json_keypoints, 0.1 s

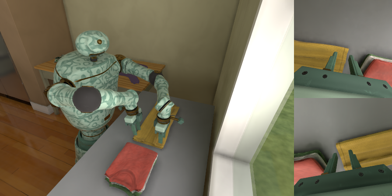R 428 -61 62, 17 2 -99, -8 100 0, 35. L 576 -48 62, 0 -1 -100, 8 -100 1, 36. Base. Camera 800 -646 710, -40 75 -53, 88 47 0
{"right": {"points": [407.6, -62.6, 180.5, 430.2, -88.1, 62.3, 425.7, -33.5, 62.3]}, "left": {"points": [575.8, -46.8, 181.7, 577.9, -75.6, 61.9, 573.6, -19.7, 61.5]}, "base": [0.0, 0.0, 0.000]}

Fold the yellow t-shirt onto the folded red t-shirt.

{"right": {"points": [408.3, -61.4, 169.9, 431.1, -86.8, 51.7, 426.7, -32.2, 51.8]}, "left": {"points": [575.4, -45.1, 171.0, 577.5, -73.9, 51.2, 573.2, -18.0, 50.8]}, "base": [-0.1, 0.1, 0.000]}
